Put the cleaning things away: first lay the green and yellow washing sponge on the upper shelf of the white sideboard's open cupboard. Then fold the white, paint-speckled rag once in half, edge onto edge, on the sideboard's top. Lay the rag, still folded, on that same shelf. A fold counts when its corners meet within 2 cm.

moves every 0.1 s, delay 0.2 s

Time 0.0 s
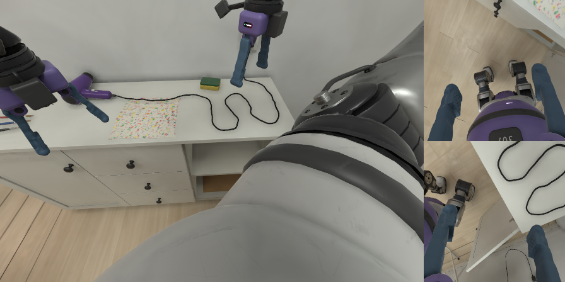C552 R528555346500600500566500575100e606510331 L435565305500600500566500575100e397525237

hold
R500497500 L500497500
R500491500e500491500 L500491500e500491500
R500483500e500482500 L500483500e500482500
R500476500e500478500 L500477500e500477500
R500475500e499479500 L500475500e501478500
R500479500e500481500 L500478500e500480500
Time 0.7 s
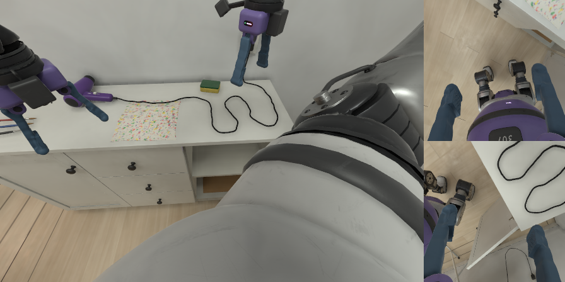C552 R528554346500600500566500575100e606510331 L435564306500600500566500575100e397524237

R500481500e500481500 L500481500e500481500
R500482500e500481500 L500482500e500481500
R500484500e500482500 L500483500e500482500
R500489500e501484500 L500489500e499486500
hold
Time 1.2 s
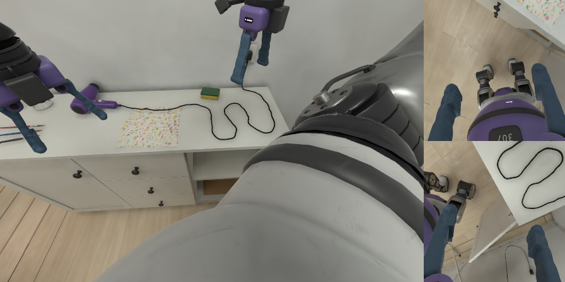C552 R528553346500600500566500575100e606510331 L435563306500600500566500575100e397524237

hold
hold
hold
hold
hold
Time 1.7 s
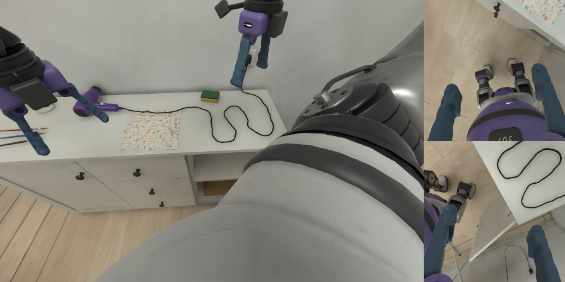C552 R528555346500600500566500575100e606510331 L435565305500600500566500575100e397525237

R498501500500501501500
R496502500499503502500
R493503501499505503500
R490504502498507504500e499498501
R487505502498509506500e499499501
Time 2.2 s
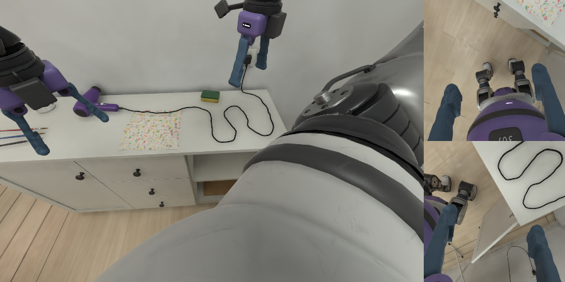C552 R527555346498600499568502573100e606511331 L435565306500600500566500575100e397525237

R484506502497511507500e499500502
R482507502496513508500e498501503
R479507503495516510500e498501502
R476507504494518511500e498501503
R474507505493520511500e497501504
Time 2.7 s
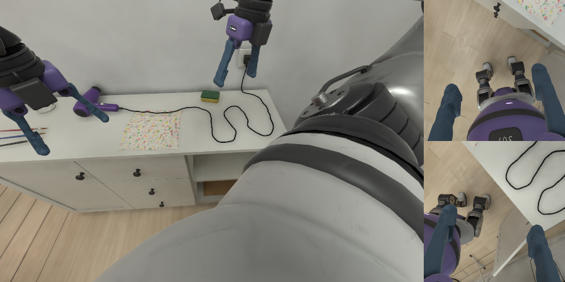C552 R517559347483598495583517554100e605511332 L435565306500600500566500575100e397525237

R473508506491522512500e497501504
R471507508490524513500e498502504
R470506510488527514500e497502504
R470506512486529515500e497501503
R470505515485530515500e497502504
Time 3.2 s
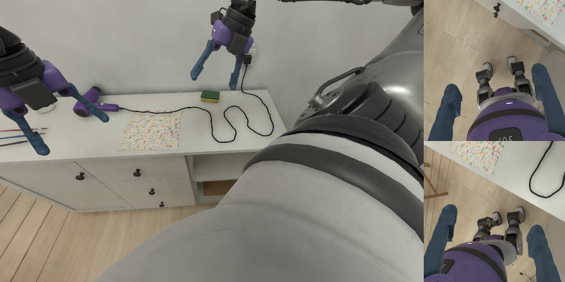C552 R504563350461591491590540515100e603511335 L435565306500600500566500575100e397525237

R471505518483531516500e496503505
R472505521481532517500e497503505
R475504524479533517500
R478503527477534518500
R482503530476535519500
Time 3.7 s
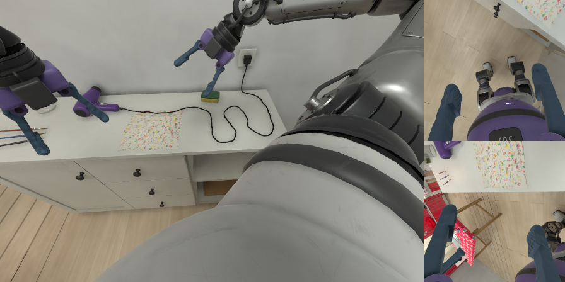C552 R487566361429571497560557444100e601513338 L435565306500600500566500575100e397525237

R486504533475535520500
R492504537474535521500
R497504539474534523500
R500502538474533525500e498510506
R501496536473531530500e498515507
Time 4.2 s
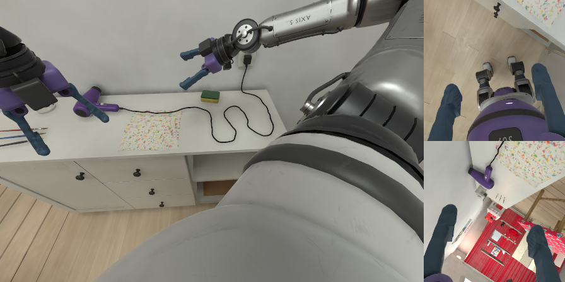C552 R480568378414547519497532405100e599514341 L435565306500600500566500575100e397525237

R499488533473530534500e499522508
R496481527474527534500
R496482521477524530500
R498487516479521525500
R501496514478520520500
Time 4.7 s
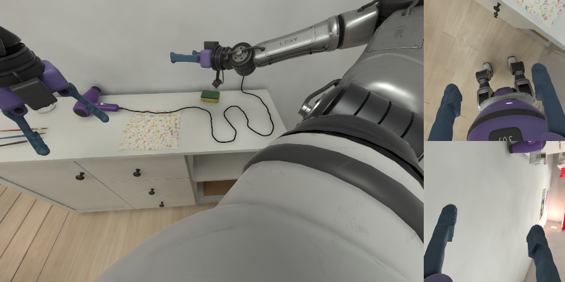C552 R479563395416513552447466423100e598524345 L435565306500600500566500575100e397525237

R504504511476519516500
R506512507474517513500
R506518503473515511500
R507524500472514509500e493532500
R510527499471514508500e494532498
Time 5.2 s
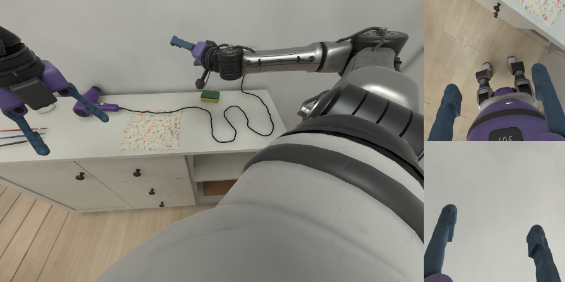C552 R481564401435518574445422470100e596544347 L435565306500600500566500575100e397525237

R515529500470515507500e496529496
R520528503469516508500e499524494
R524527504469517509500e502521492
R527526503469518509500e502518492
R527524500469517509500e503516491
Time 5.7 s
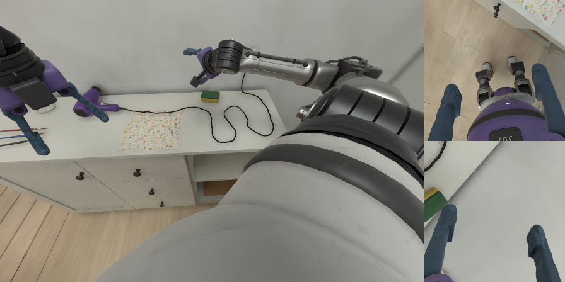C552 R489579402450551570459415533100e594560346 L435565306500600500566500575100e397525237

R526521496471516509500e504514490
R525518493472515508500
R523515491474513508500
R521511489476511508500e506510490
R519508488478510507500e506506491
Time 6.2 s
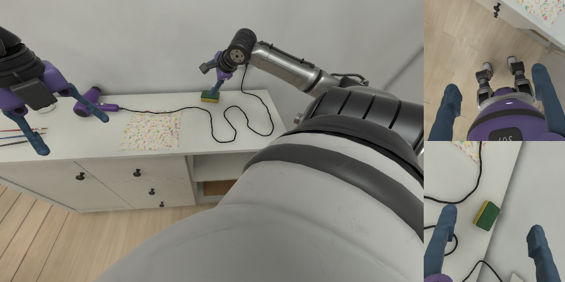C552 R503591400457577548490444582100e596569340 L435565306500600500566500575100e397525237

R517505487480508506500e505505492
R515504488482507506500e506505491
R514503489484506505500e505505492
R512500490486505505500e504504493
R510499491489504504500e504503494
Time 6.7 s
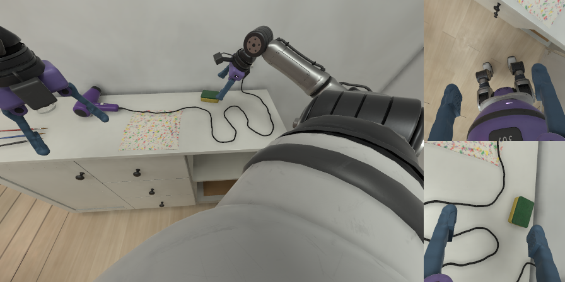C552 R513594393452585523511479597100e599573334 L435565306500600500566500575100e397525237

R509499493491503503500e503502495
R507499495493502503500e502502496
R504499496495502502500e502501497
R502500497497501501500
R501499499
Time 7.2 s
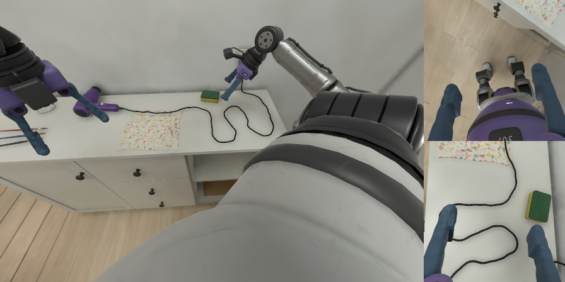C552 R518594389447584511518499598100e601576331 L435565306500600500566500575100e397525237

hold
hold
R498506510
R496512521500500500497
R494518530
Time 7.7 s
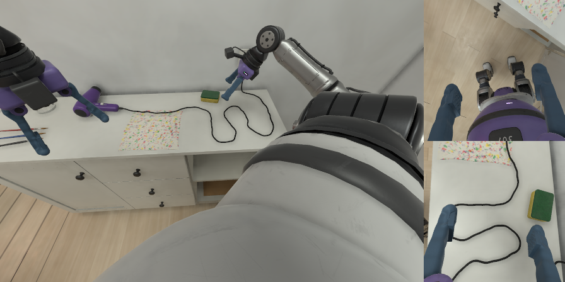C552 R518594389446584510518500598100e601576331 L435565306500600500566500575100e397525237

R492521536500500500495
R491522539
R492523541
R492524542
R492524541501501500496
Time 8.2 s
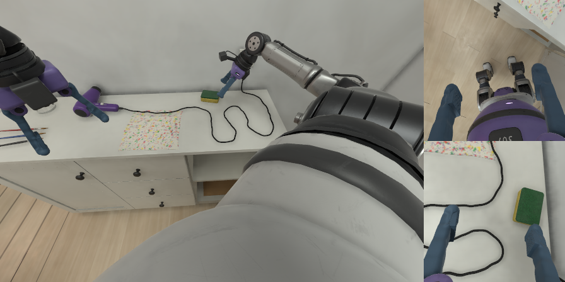C552 R514606410447584509518501598095e593569343 L435565306500600500566500575100e397525237

R492522537
R493519531
R494514523501500500500
R495509516
R497505508
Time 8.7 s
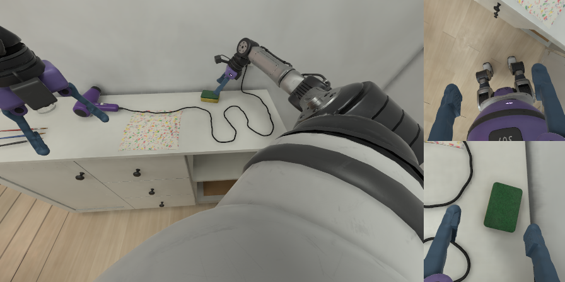C552 R511617428447584509518501598091e575574351 L435565306500600500566500575100e397525237

R499502502
hold
hold
R494510501500500500497
R488520503500501500495
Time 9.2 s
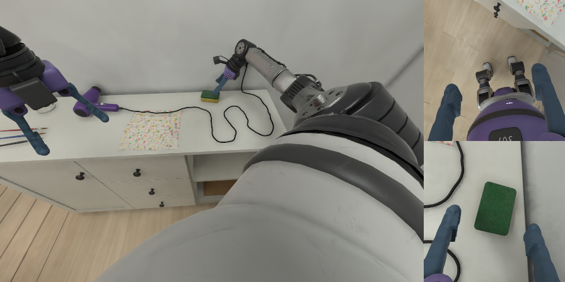C552 R510618430447584510518500598091e572575352 L435565306500600500566500575100e397525237

R484526504
R485526504
R486523503
R489518502
R493511501
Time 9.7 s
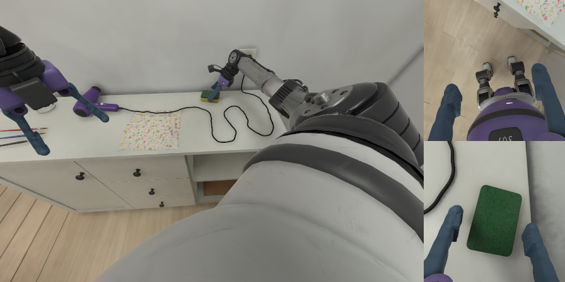C552 R503629432447584510519500598086e564578352 L435565306500600500566500575100e397525237

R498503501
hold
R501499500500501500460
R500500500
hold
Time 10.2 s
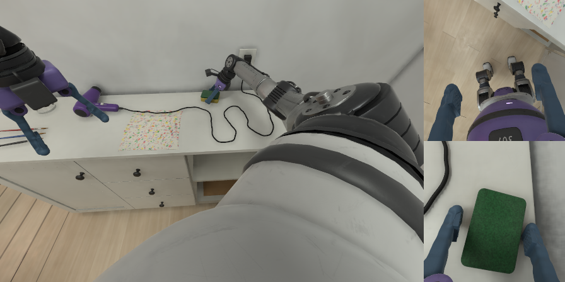C552 R501633432447584510519500598084e560580353 L435565306500600500566500575100e397525237

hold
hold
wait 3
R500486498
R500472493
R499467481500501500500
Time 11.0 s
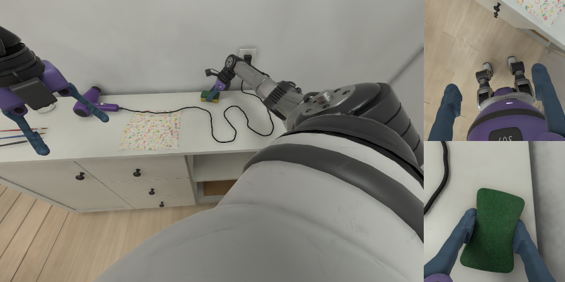C552 R501633432447584510520500598047e561579352 L435565306500600500566500575100e397525237

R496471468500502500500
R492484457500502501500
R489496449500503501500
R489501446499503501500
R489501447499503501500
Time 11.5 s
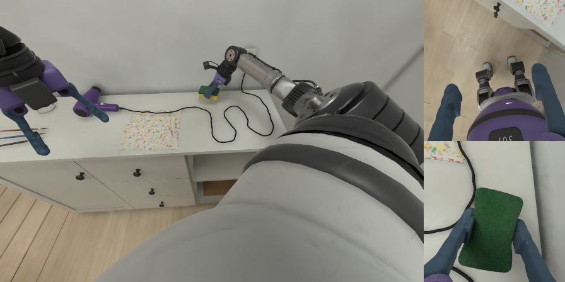C552 R498619416447584513523499597050e580578346 L435565306500600500566500575100e397525237

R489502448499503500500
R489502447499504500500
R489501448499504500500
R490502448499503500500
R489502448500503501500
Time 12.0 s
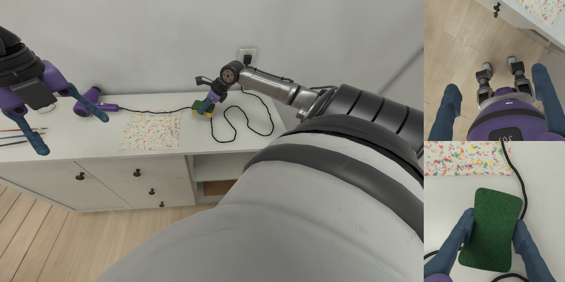C552 R493620390448584517530500596048e590577340 L435565306500600500566500575100e397525237

R489502449500503501500
R494501468499502500500
R498500490
hold
hold
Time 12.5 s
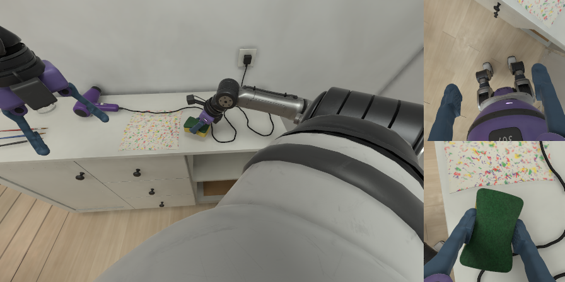C552 R488620365449583520535500594046e594581334 L435565306500600500566500575100e397525237

R500500500500500500500
R500500500500500500490
R500500500
hold
hold
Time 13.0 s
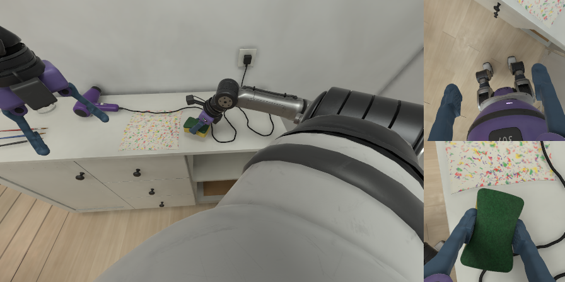C552 R488620365449584519535500594044e594581334 L435565306500600500566500575100e397525237

hold
R498500491500501500500
R495501478500502499500
R493501464500502499500
R491501455500502499500
R490502450499503498500
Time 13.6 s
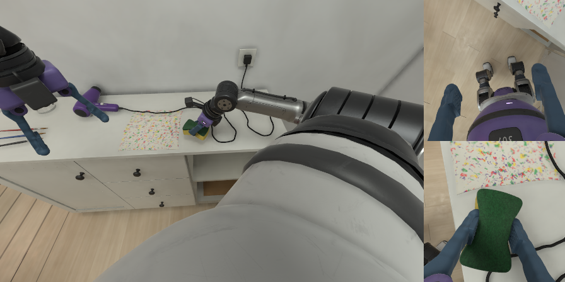C552 R487621360449584520537500593037e593583333 L435565306500600500566500575100e397525237

R489503449499504498500
R492511452499505499500
R496522459499508499500
R503534472499512499500
R507544486500515500500
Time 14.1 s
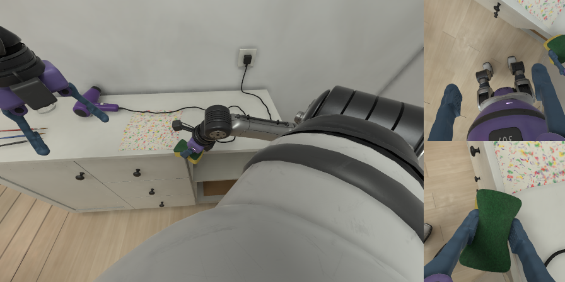C552 R482623334453585522543500590037e585596326 L435565306500600500566500575100e397525237

R511550495501516500500
R513551500501516500500
R513552501500516500500
R513552501500517500500
R514552501500517500500
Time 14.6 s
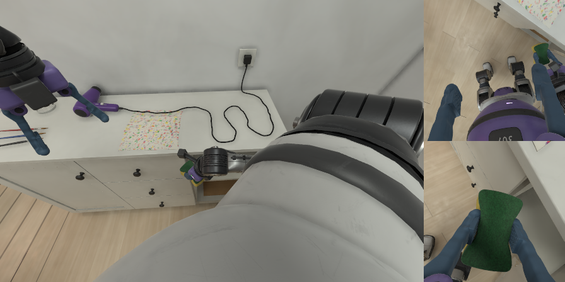C552 R486650326462586536568500573037e587607304 L435565306500600500566500575100e397525237

R514551502501516501500
R514551502501516501500e492509474
R514551502500516500500e488509477
R517549506500517500500e486509479
R521546511500518500500e485507482
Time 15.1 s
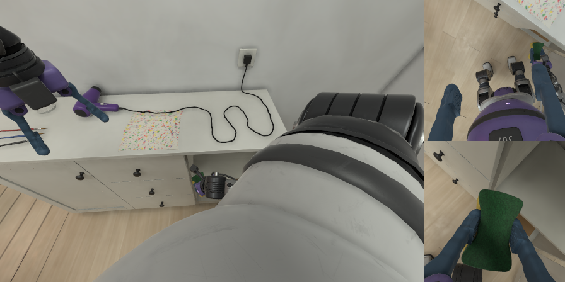C552 R493676327473585545586500551037e585611290 L435565306500600500566500575100e397525237

R526540517501516500500e489505490
R531535523501514500500
R534527529500513500500
R536519534500512500500
R537516536501511500500
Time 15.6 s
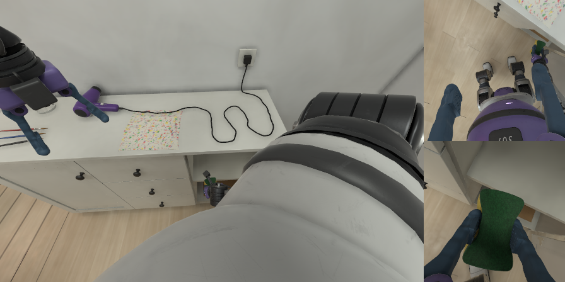C552 R506700335488585552597500523037e579614283 L435565306500600500566500575100e397525237

R537514537501511500500e502498515
R537513536500511500500e501498518
R538513537500511500500e499499517
R537513536500511500500e496500516
R537513536500511500500e494500518
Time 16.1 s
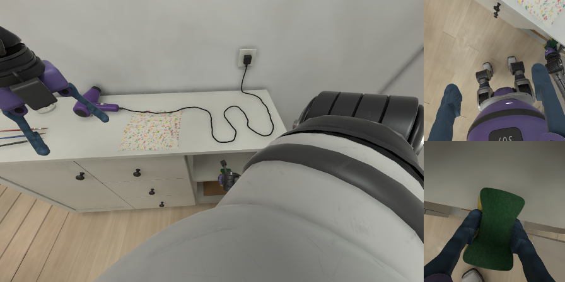C552 R528710356501584554600500498037e579614291 L435565306500600500566500575100e397525237

R533513533501510500500e492501518
R528512528501509500500
R521511522500507500500
R513512517
R506514514500501499500
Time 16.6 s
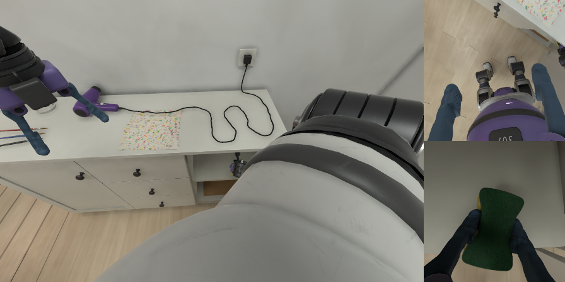C552 R545717373510584554598500481037e575614299 L435565305500600500566500575100e397525237

R502516511
R499512506
hold
hold
hold
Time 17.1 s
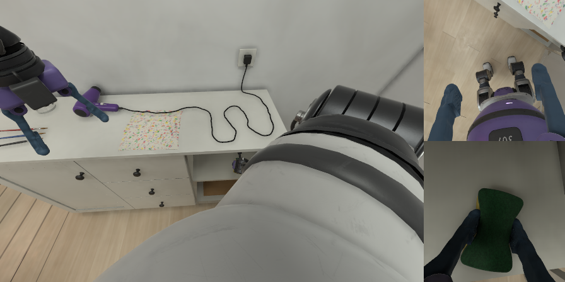C552 R548724380512584553598500478037e565615306 L435565306500600500566500575100e397525237

R500500501500501500540
R500500501500501500540
R500500500500500500540
R500500500500500500529
R500500500
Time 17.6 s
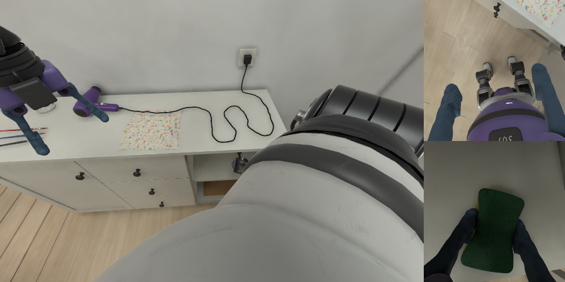C552 R548724380513584553597500477056e565615306 L435565306500600500566500575100e397525237

hold
hold
hold
R498488492
R495475483500499500496
R488471473499497500500
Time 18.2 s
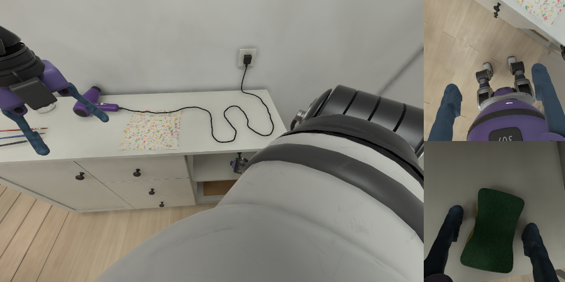C552 R548724380513584553597500477085e565616306 L435565306500600500566500575100e397525237

R479472466498496501491e529493479
R471477461496494501500
R467482460496493500494
R464484459496493500500
R464483459495493501495e504500486
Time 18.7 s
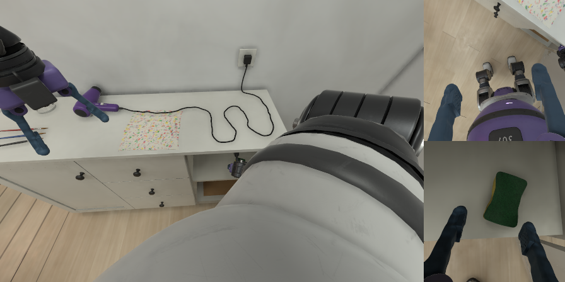C552 R540710365509586551599500483076e581613294 L435565306500600500566500575100e397525237

R465482460495492501500e503499489
R466481461495492501495e501500489
R467475465496491500500e502500492
R469467471497490500500
R473460479499487501500
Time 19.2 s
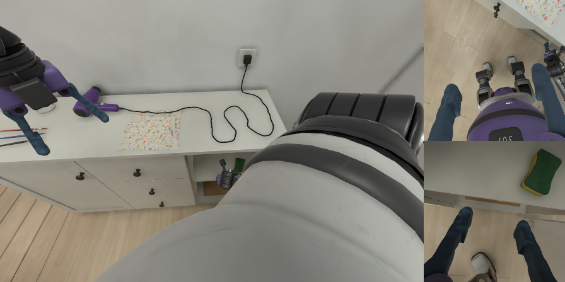C552 R520700343501590544600500497060e582612286 L435565306500600500566500575100e397525237

R477455486501483502500
R481451494503482501500
R484449499503482501500e515488522
R485447501503483501500e514487527
R485447501503483501500
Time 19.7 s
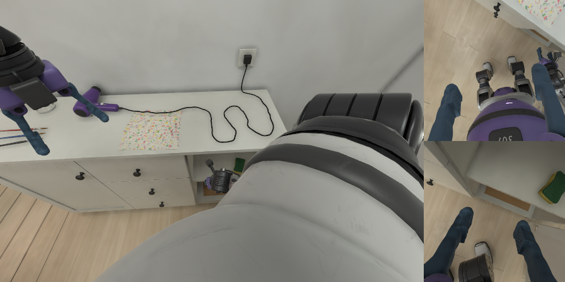C552 R505675332487590542596501527060e590608290 L435565306500600500566500575100e397525237

R485447501503483501500
R485447502503483502500
R485446502503483502500
R484447503502483501500
R479454507501485500500e484496537
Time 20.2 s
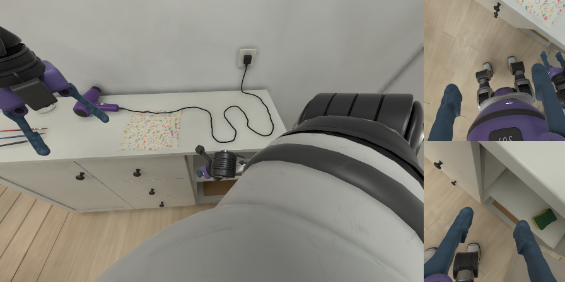C552 R498648332473587541584501554060e593603301 L435565306500600500566500575100e397525237

R472462513500489500500
R465474521497499498500
R460485527493509495500
R456493530492512494500
R456497531492512495500
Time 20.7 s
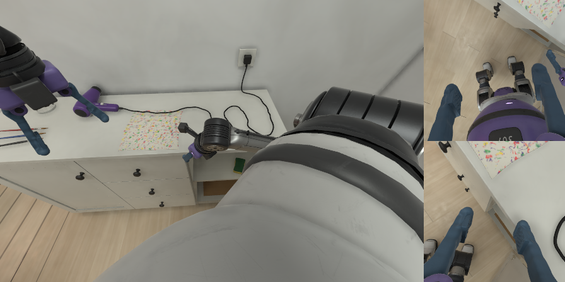C552 R485626338465587535572501570060e580604319 L435565306500600500566500575100e397525237

R457498531493512495500
R457498530493512495500
R459500528493511495500
R463502526494510496500
R473509519496508497500
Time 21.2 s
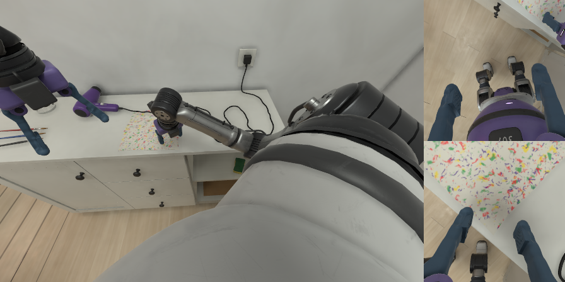C552 R459623356484595526587501549060e535606329 L435565306500600500566500575100e397525237

R483516512498505499500
R493521507
R499522503
R501515500
R500505500500500500500
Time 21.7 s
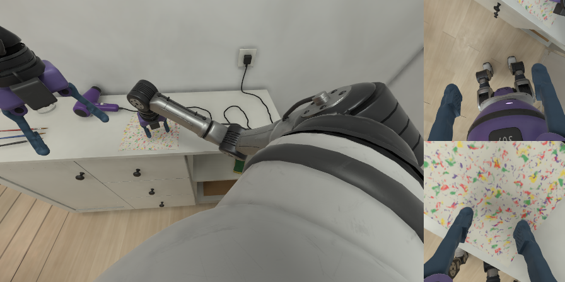C552 R448629364490597521591500541060e525603329 L435565306500600500566500575100e397525237

hold
hold
hold
R501503500
R500505500
R500506500
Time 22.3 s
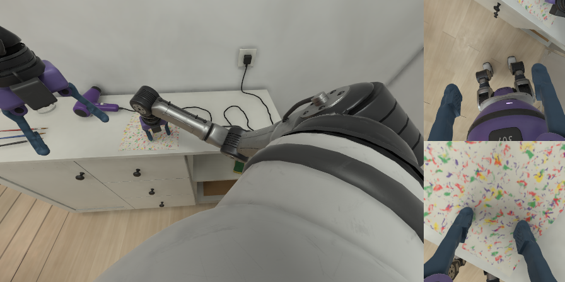C552 R448633364490597521591500541060e526604328 L435565306500600500566500575100e397525237

R500506500
R500506500
R500500500
hold
hold
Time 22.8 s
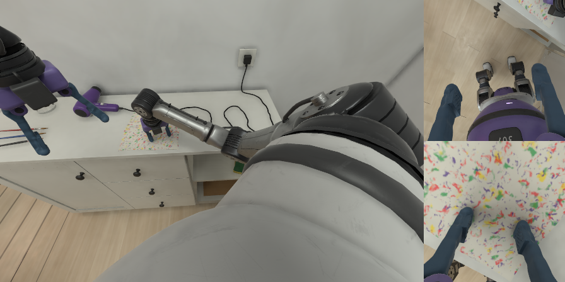C552 R448635364490597521591500541060e526605328 L435565306500600500566500575100e397525237

hold
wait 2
R501500499
R506501496
R511503492
R516503489
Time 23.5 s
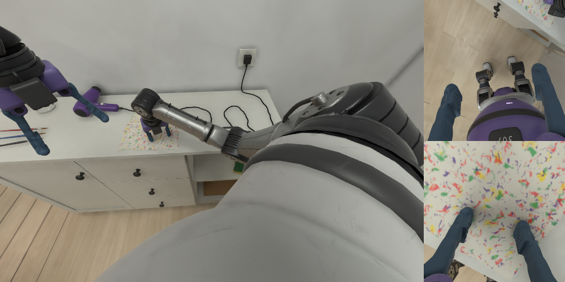C552 R448635364490597521591500541060e526605328 L435565306500600500566500575100e397525237

R520503486
R522503485
R522503485
R520503486
R517501488
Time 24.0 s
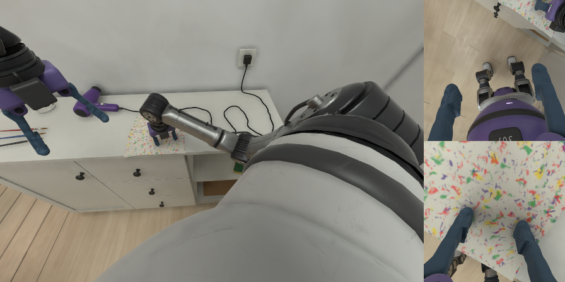C552 R457635358490597522591500541060e535609325 L435565306500600500566500575100e397525237

R510490494
R500479501500501500494
R485478511501504500500
R473484521501507500489
R466491527501509500500
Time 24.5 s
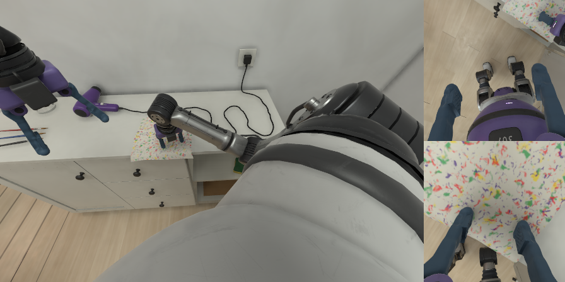C552 R463630353490597522592500540059e540610324 L435565306500600500566500575100e397525237

R464495529502509500494
R463496530502509501500
R463496530502509501494
R463496530502510501500
R464497529503509501496
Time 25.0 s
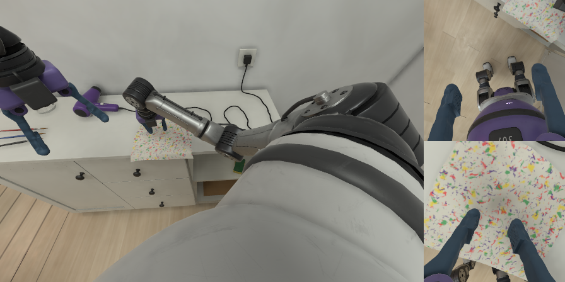C552 R446625367494597525597499525042e519602329 L435565306500600500566500575100e397525237

R467497526503508501500
R472497522502507501500
R480497517502505501500
R487498512502503501500
R493500505
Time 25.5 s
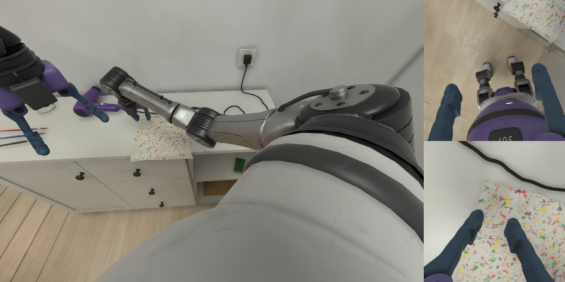C552 R427624382498596528600499509032e499586332 L435565306500600500566500575100e397525237

R498500502500501501497
hold
hold
hold
hold
